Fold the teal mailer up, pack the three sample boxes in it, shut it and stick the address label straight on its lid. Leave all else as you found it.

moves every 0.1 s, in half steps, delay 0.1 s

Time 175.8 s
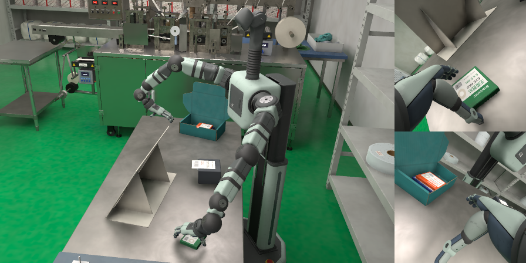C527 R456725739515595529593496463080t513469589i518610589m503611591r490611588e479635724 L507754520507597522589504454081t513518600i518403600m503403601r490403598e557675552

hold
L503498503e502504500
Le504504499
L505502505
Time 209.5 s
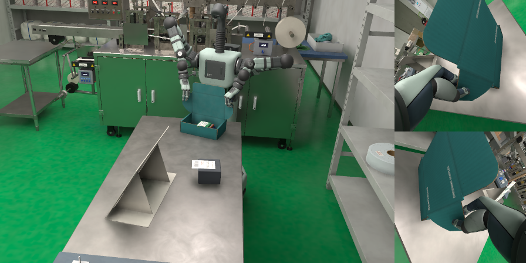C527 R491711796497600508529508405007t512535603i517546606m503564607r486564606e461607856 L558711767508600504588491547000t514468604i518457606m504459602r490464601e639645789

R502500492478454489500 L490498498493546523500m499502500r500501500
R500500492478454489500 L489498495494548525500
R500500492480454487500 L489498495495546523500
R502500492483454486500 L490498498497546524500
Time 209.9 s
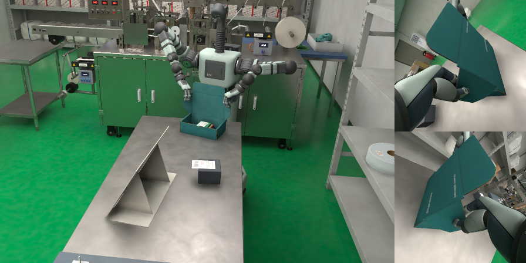C527 R491711793505600492558490419006t512536603i517546606m503564607r486564606e445617859 L555711765491600499598509515000t514468604i518457606m503459603r490464601e646654792

R504500491483454484500 L490498498501546523500
R504502491487452487500 L488498497501548521500
R504502491490450490500 L488498497503550515500
R507500489495450495500 L486498499502550509500e458486460
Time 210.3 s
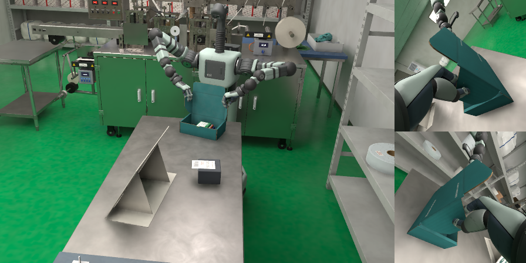C527 R493711791519597486580476445006t513536603i517546606m503564607r486564606e436626859 L553711764477597504596523482000t514468604i518456606m503459603r490464601e646657791

R509500490498450498500 L484498500501550504500e446476457
R512500491500448500500 L485498503502552502500e438474455
R514500493500448498500 L485498505502552502500e432470458
R520500492500448498500 L481498510502552502500e425470460
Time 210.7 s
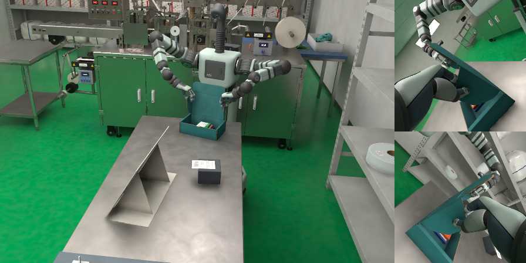C527 R495711788524597493594475477006t513536603i517547607m503564607r486564606e438629850 L549711764479597513583525449000t515468604i518456606m503460603r490464601e635651782

R524500493500452500500 L478498514502548502500t499471485i497523488m501502498
R517500498498470500500 L485498513502530502500
R508500502498488498500 L494498507502512502500i497524487
hold
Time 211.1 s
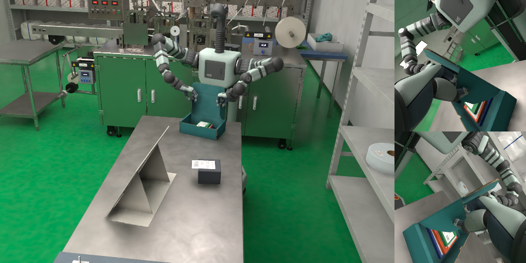C527 R499711787525597500597475504005t512537603i517546606m503564607r486564606e443631840 L546712766483597518566525429000t514468604i518457606m504459603r490462602e622646776

R501498504500500500500 L499496504
hold
L500498502
L499498504
L492498506
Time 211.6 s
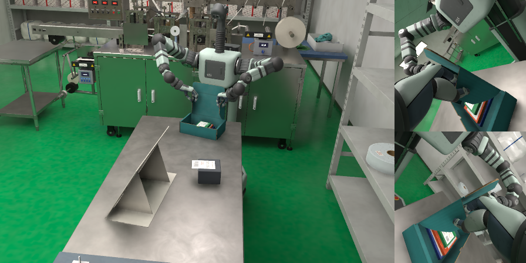C527 R499711787526597500597474504005t512537602i517546606m503564607r486564606e443631840 L546712766482597518565525429000t514468604i518457606m504459603r490462602e621646776

L486498509
L481498510
L481498510t500472486r501504498
L488498508
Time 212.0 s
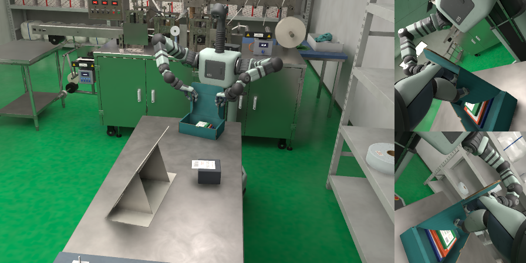C527 R499711787526597500597474504004t510538602i517545606m503564607r486564606e443631840 L543712767482597518566525429000t513468604i518457606m504458603r490462602e620646775

L495498505
hold
hold
hold
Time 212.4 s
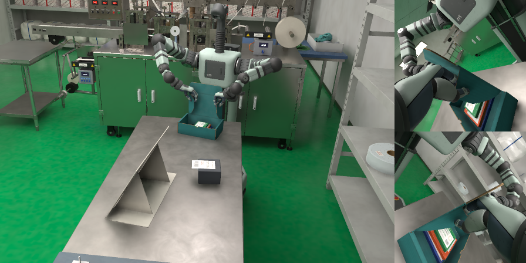C527 R499711787526597500597474504003t509538602i518544606m503564607r486564606e443631840 L542712768482597518565525429000t513468604i518457606m504458603r489462603e620646775

Re485518503
Re473530508
Re469536509
Re472538506
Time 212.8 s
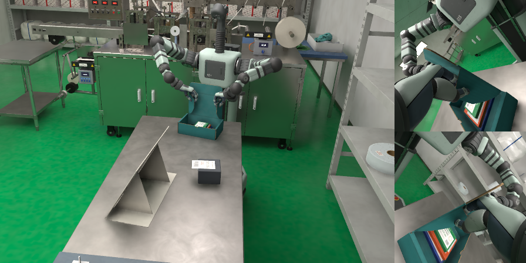C527 R499711787526597500597474504003t509538602i518544606m503564607r486564606e440634841 L542712768482597518565525429000t513468604i518457606m504458603r489462603e620646775

Re474540504
Re476540505 Lt499472486r501505497
Re482540500
R501502496506498499500e493538486 L499502496507500497500
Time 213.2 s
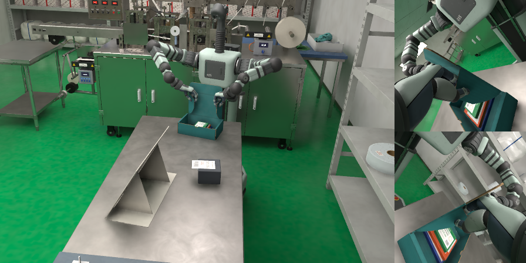C527 R499711787526597500596474504003t509538602i518544606m503564607r486564606e434642843 L542712768482597518565525429000t513468604i518457606m504458603r489462602e620646775

R498506483518494494500 L496508481520496492500
R496512470529492488500 L493516466529494488500
R496518462534496487500 L491524457534496487500
R494526462534500487500 L492530455536498488500
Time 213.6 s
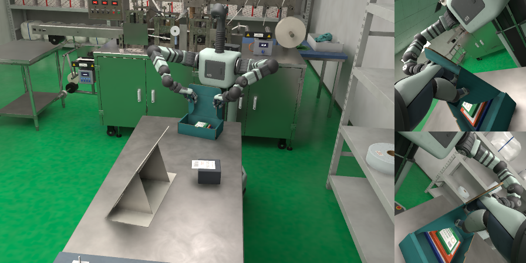C527 R498712783531594516595468503003t509538602i518544606m503564607r486564606e435649837 L541714763487594532569531435000t513468604i518457606m504458603r489462602e614648772

R496532462532502487500 L491536457536502488500
R495538466532502487500 L491540459534504487500
R488540473532502487500 L493540466534504485500t499473486r502506497
R482542479532502487500m499507499r499507500 L498538471534502485500
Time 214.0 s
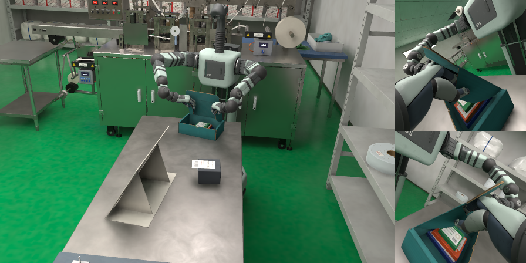C527 R496718776541583538591459492003t510538602i518544606m503564607r486564606e443660825 L540720755497584555572540443000t514467604i518457606m504458603r489462602e597657766

R479540485532502487500 L500534475534502487500
R483532494525502489500 L501524486527502490500
R491518502513500495500 L503510497
Ri498476488 Lt497473487i497524488r501502498
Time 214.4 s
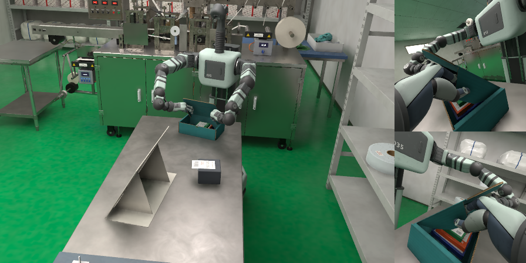C527 R493724772549569553587454481007t510538602i517546606m502571606r485570606e450673819 L539727750505570572575545451000t514467604i518456606m504459603r490464601e581673765

Rt504520489
R501502506
hold
hold
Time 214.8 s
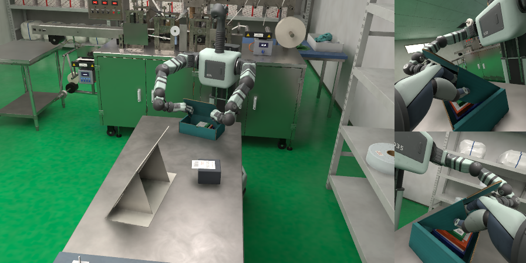C527 R493725773548569554587454481008t511538602i518547607m502571606r485571606e451675818 L540726751506570571575544451000t514468604i518456606m504459602r490464601e580674766

hold
R499500506503504513500 L502498500500496502500t497484493i498514494m500501499r501501500
R497500505509510525500 L502496500498494500500t500499500i500501500m500501500r500501500
R496500507510514529500 L502496500498494500500t500501500i500499500m500499500r500500499
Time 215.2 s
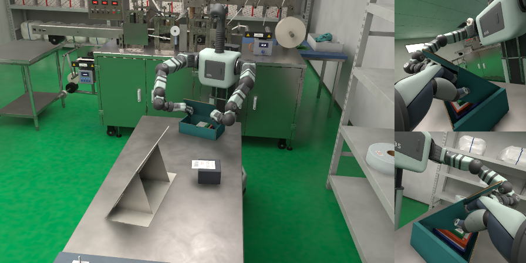C527 R492725773546571554589459478008t511538602i518547607m502571606r485571606e451673818 L540727750505570571576544451000t514468604i518455606m504458603r490463601e580674766

R496500507510512527500 L500494498496494499500r500499499
R497500505506508518500 L499490487495490497500t499500500i500499500m500498500r500498500
L497484477491484494500t499500500r500498500
R499502504 L496480472490480491500t499503499i500496499m500495500r499495500e489492502
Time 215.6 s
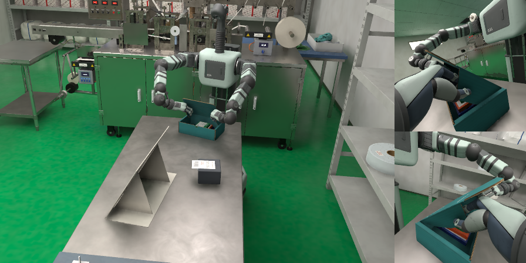C527 R491725773539574555592475469008t511538602i518546606m502571606r485571606e449667820 L539725748503572569580540455003t515470605i518453607m504457603r490462601e581672765

L496478470490480491500t499507499i500491498m500490501r499488501e487492503
L496480470490480491500t498510499i500484498m500487501r500485501e496492501
L503478470490480491500t499511500i499485498m500485502r500486501
L529472462490482491500t499511501i499490500m499487502r501486501
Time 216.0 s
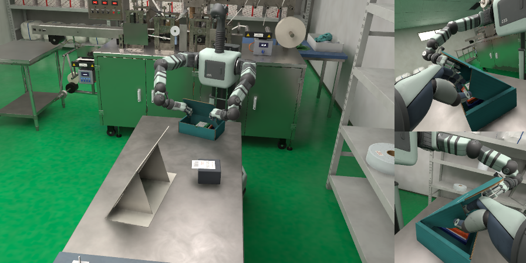C527 R491725773539574555592475469008t511538602i518546606m502571606r485571606e448667820 L539722741498577564588532464022t514478604i518441605m504445604r489449601e581669765

L553462455490480491500t499511501i499494501m499488501r500485501
L550450462487472493500t500511500i500493501m500489500r500485500
L528436478485462494500t500511500i500491501m500489500r500487500
L498426500481456494500t500512500i500490500m500489500r500488500
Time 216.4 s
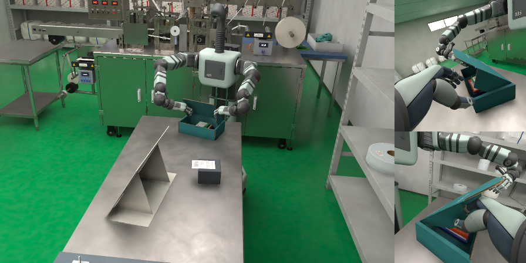C527 R491725773539574555592475469008t511538602i518546606m502571606r485571606e448667820 L547713731492582556595524479048t513491605i518430606m503430605r489431602e588663765

L478418517479452493500t500512500i500490500m500489500r500488500e618454523
L464416531477450493500t500511499i500490499m500489500r500489500e631486530
L460420538475446492500t500510498i500490499m500489499r500491500
L452434550475444494500t500510496i500490497m500489497r500489498
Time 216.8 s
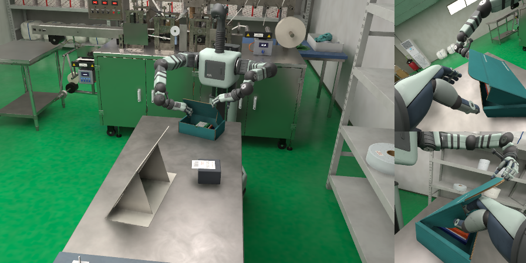C527 R492725773539574555592475469008t510538602i518546606m502571606r485571606e448667820 L542697734479590538598518511077t513505604i518417605m503415606r489416603e612653770

L444452567475444494500t500510496i500491496m500490496r500490497
L441478579475444494500t500506497i500495497m500495498
L441502589475440494500
L448524591477440495500
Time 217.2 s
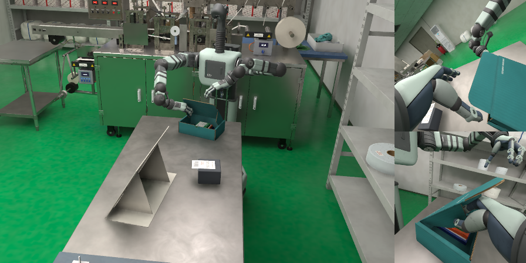C527 R492725773539574555592475469007t510538602i518546606m502571606r485571606e448667820 L531689746474596511587518546081t513515601i518410604m503405602r489406600e627654776

L456538586477444495500
L464542576479448495500
L472538561482456496500
L476534552484462496500e345418506
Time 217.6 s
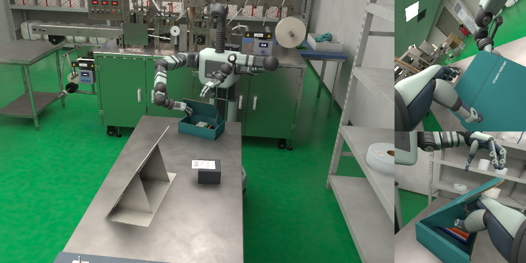C527 R492725773539574555592475469007t510538602i518546606m502571606r485571606e449667820 L522696762478597486564525572081t513516600i518409604m503405602r489405600e614644773

L479534547486466497500e325412538
L489522532488474497500e363434544
hold
L503502505
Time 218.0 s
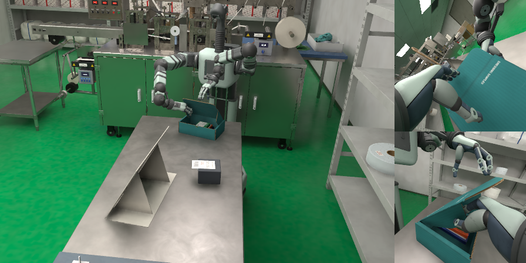C527 R491725773539574555592475469008t510538602i518546606m502571606r485571606e449667820 L517701770484595473550531581081t513516600i518409603m503405602r489405600e582628778

hold
Li500497498
Li500497498
Rt503518490i498479489 Li500497498
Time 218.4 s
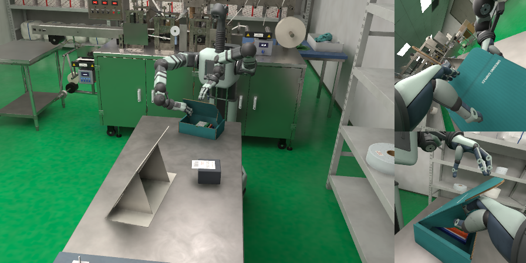C527 R491725773539574555592475469007t510538602i518546606m502571606r485571606e449667820 L518702769484595474549531581081t513516600i517409603m503405602r489405600e580627779

Rt501509496i499490496 L492510490500498500500e494504499
R500498500498500502500t501500500i501500500 L482526471500496500500e485504501
R498498498498502502500t500499500i500501500m500501500r500501500 L482524469e487504501
R498498498 L493512486500498502500
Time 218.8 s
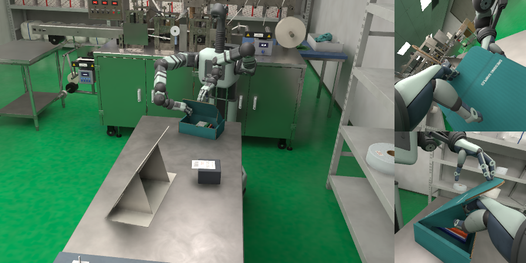C527 R491725773538575554592475469010t510536603i519547607m502571606r485571606e449667820 L516705766485595473548531582081t513516600i517409604m503405602r489405600e579627779

R493492494498506502500t500500499i499501500m500502500r500502501 L500502500
R487484485495510503500t500500499i500502500m500503500r500503501 L503500505500500500500
R481480477493512503500t501493500i500506499m500506500r500509499
R481480475493512503500t502482501i500511499m500508499r502516495
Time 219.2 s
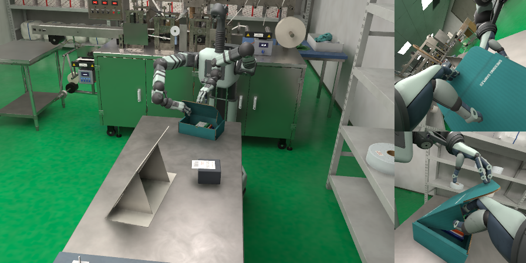C527 R489723770540576551590476465014t510534602i518549606m502574606r484574607e447666821 L515706765485595473547531582081t513516600i517409604m503405602r489405600e578627780

R481480475493512503500t503476501i500515499m501509499r503518493
R479480477495512503500t502484501i500513499m501505499r504512495
R460476489495512503500t501494501i500508500m501501500r503510495
R436468504493512505500m500498500r502506498
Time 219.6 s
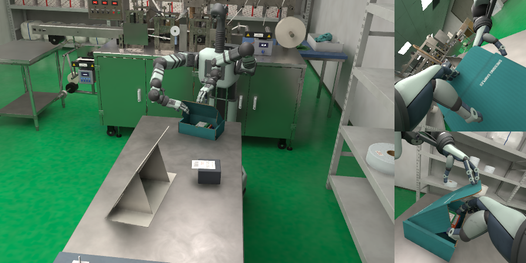C527 R484719764543579544587476458048t513513604i518564605m503583605r488592600e447665821 L515706765485595473547531582081t513516600i517409603m503405602r489405600e578627780

R435458522491512504500m500497500r501503499 Lm500501501
R453446534489510504500m500497500r500499501 Li500497498
R493450556487506503500m500497500r500498501e448466568 L499508496i500497498e500506498
R533460579485502503500m500497500r500497501 L495518487e497506497
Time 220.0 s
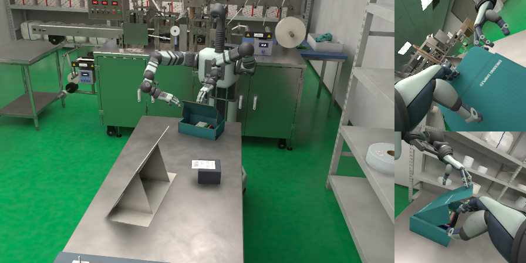C527 R472710769544583534584475453047t513513604i518566606m503579605r489596599e439658830 L515706764485595473547531582081t513516600i517409603m503405603r489405600e578627780

R556476595483500504500m500497500r500498501 L494526480e492506498
R569490602481500504500m500497500r502499501 L492532480e492512492
R575508603479500503500m500497500 L492536480i500496497
R580522600481500504500m500497500r501499501 L492534480i501496497
